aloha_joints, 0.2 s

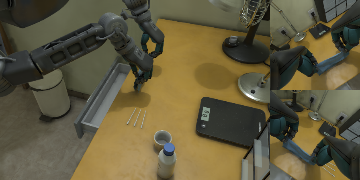R joints 71 40 -68 101 63 -78 46, 572 -112 991, -19 8 -98, 96 23 -17, 0, tips 15 41 123, 21 54 125, 4 55 124, -13 51 122. L joints 58 18 -55 100 36 -101 67, 551 10 992, -14 -13 -98, -98 -11 15, 0, tips 16 -41 122, 21 -56 124, 4 -57 124, -12 -54 122. Torso joints 331. Base. Camera 865 -679 1561, -34 62 -71, 88 48 0
[1.017, 0.307, -0.953, 1.752, 0.623, -1.757, 1.163, 0.00, 0.016, -0.041, 0.122, 0.021, -0.056, 0.124, 0.004, -0.057, 0.124, -0.012, -0.054, 0.122, 1.247, 0.703, -1.186, 1.759, 1.103, -1.358, 0.796, 0.00, 0.015, 0.041, 0.123, 0.021, 0.054, 0.125, 0.004, 0.055, 0.124, -0.013, 0.051, 0.122, 0.331, 0.000, 0.000, 0.000]

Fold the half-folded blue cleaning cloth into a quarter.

[1.015, 0.307, -0.955, 1.739, 0.620, -1.743, 1.157, 0.00, 0.016, -0.044, 0.121, 0.021, -0.054, 0.123, 0.004, -0.056, 0.124, -0.012, -0.054, 0.122, 1.243, 0.695, -1.189, 1.743, 1.098, -1.350, 0.789, 0.00, 0.016, 0.047, 0.121, 0.021, 0.049, 0.123, 0.004, 0.055, 0.124, -0.013, 0.052, 0.122, 0.331, 0.000, 0.000, 0.000]
